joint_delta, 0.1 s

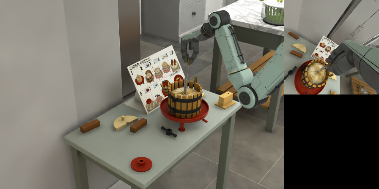R joints 17 24 122 5 -105 -4, 626 -126 351, 8 -1 -100, 98 -17 8, 5, tips 19 40 148, 31 64 150, 8 65 150, -13 51 69. Torso joints 670. Base. Camera -206 1254 1072, 55 -68 -49, -78 -62 -2

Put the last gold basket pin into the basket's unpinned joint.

R459493482515524495495t501506498i499496499m500497499r500500500 B500500500
